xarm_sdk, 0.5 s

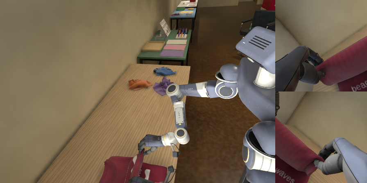R 520 2 1002, 56 5 -82, 82 7 57, 4, tips 21 39 124, 20 59 126, 4 56 125, -13 51 122, -27 52 109. L 547 208 1002, 57 -9 -82, -81 12 -58, 5, tips 12 -38 124, 22 -58 126, 4 -58 126, -13 -52 122, -28 -53 109. Base. Camera 387 616 1801, 17 -83 -54, -99 -14 -9
right.set_servo_cartesian([519.9, 2.3, 1002.2, 145.4, 0.0, 95.0])
right.set_gripper_position(34)
right.move_thumb(21.5, 38.6, 123.8)
right.move_index(19.6, 59.3, 126.3)
right.move_middle(4.2, 55.6, 125.4)
right.move_ring(-13.0, 50.5, 121.5)
right.move_little(-27.3, 51.5, 109.4)
left.set_servo_cartesian([547.5, 207.9, 1002.2, -144.7, -0.2, -98.8])
left.set_gripper_position(48)
left.move_thumb(12.1, -37.6, 123.6)
left.move_index(21.6, -57.6, 125.5)
left.move_middle(3.7, -58.4, 126.1)
left.move_ring(-12.6, -51.8, 122.2)
left.move_little(-27.7, -52.6, 109.3)
base.move(0.0, 0.0, 0.0)

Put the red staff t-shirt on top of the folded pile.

right.set_servo_cartesian([487.0, 7.2, 966.8, 143.4, 0.2, 95.0])
right.set_gripper_position(4)
right.move_thumb(18.4, 59.0, 115.5)
right.move_index(19.7, 43.2, 120.3)
right.move_middle(4.4, 49.4, 122.2)
right.move_ring(-12.6, 50.4, 121.7)
right.move_little(-27.2, 52.0, 109.4)
left.set_servo_cartesian([514.9, 212.7, 967.5, -143.2, 0.0, -98.7])
left.set_gripper_position(2)
left.move_thumb(17.7, -58.6, 115.7)
left.move_index(19.8, -45.6, 120.6)
left.move_middle(4.2, -49.2, 122.0)
left.move_ring(-12.4, -50.6, 121.8)
left.move_little(-27.6, -53.1, 109.3)
